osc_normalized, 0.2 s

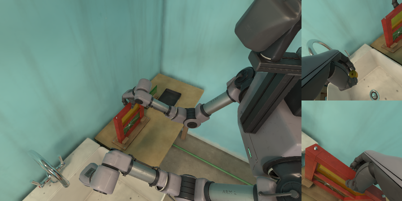R 604 -330 1042, 0 -1 -100, 91 -42 0, 23, tips 14 27 124, 22 65 125, 5 65 125, -11 41 62, -27 38 56. L 633 137 1083, 0 0 -100, -87 50 0, 19, tips 15 -32 124, 22 -66 125, 5 -66 125, -12 -43 56, -28 -40 51. Base. Camera 392 379 1828, 8 -70 -71, -99 -12 1

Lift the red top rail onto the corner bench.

[-0.009, 0.006, 0.022, 0.000, 0.000, 0.000, 0.83, -0.006, -0.034, 0.035, 0.000, 0.010, 0.011, 0.000, 0.011, 0.013, 0.000, 0.000, -0.008, 0.000, 0.000, -0.010, 0.000, 0.000, 0.000, 0.000, 0.000, 0.000, 0.92, 0.000, 0.000, 0.000, 0.000, 0.000, 0.000, 0.000, 0.000, 0.000, 0.000, 0.000, 0.000, 0.000, 0.000, 0.000, 0.000, 0.000, 0.000]
